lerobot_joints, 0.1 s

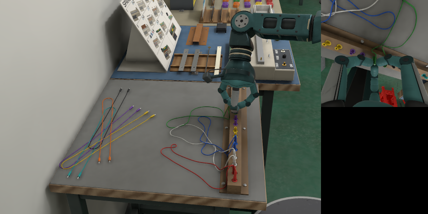R joints 17 -10 96 40 -92 81, 317 1 41, 0 0 -100, -15 -99 0, 7, tips 0 -12 135, 11 7 136, -8 5 135. Torso joints 833. Base. Camera 349 978 677, 16 -83 -54, -99 -16 -6
{"j1.pos": 16.8, "j2.pos": -9.6, "j3.pos": 95.7, "j4.pos": 39.6, "j5.pos": -92.0, "j6.pos": 81.4, "grip.pos": 5, "thumb_x.pos": 0.0, "thumb_y.pos": -12.5, "thumb_z.pos": 135.3, "index_x.pos": 11.4, "index_y.pos": 6.6, "index_z.pos": 136.0, "middle_x.pos": -8.1, "middle_y.pos": 4.7, "middle_z.pos": 135.3, "t1.pos": 833.0, "forward.pos": 0.0, "left.pos": 0.0, "turn_left.pos": 0.0}

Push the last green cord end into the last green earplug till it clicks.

{"j1.pos": 17.2, "j2.pos": -10.5, "j3.pos": 101.9, "j4.pos": 39.8, "j5.pos": -96.4, "j6.pos": 81.6, "grip.pos": 15, "thumb_x.pos": 0.0, "thumb_y.pos": -19.8, "thumb_z.pos": 136.3, "index_x.pos": 16.9, "index_y.pos": 9.8, "index_z.pos": 136.1, "middle_x.pos": -16.4, "middle_y.pos": 9.3, "middle_z.pos": 136.2, "t1.pos": 833.2, "forward.pos": 0.0, "left.pos": 0.0, "turn_left.pos": 0.0}
